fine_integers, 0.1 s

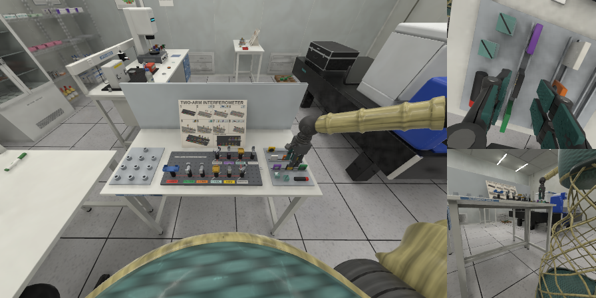R 606 -439 942, 0 0 -100, 100 -9 0, 40. Base. Camera 131 -10 1558, 70 -8 -71, -12 -99 0
60631,-43936,94205,-23142,-21198,-17,3972,0,0,0

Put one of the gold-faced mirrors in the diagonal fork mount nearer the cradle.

60354,-43971,93952,-23229,-21093,-22,3970,6,0,1
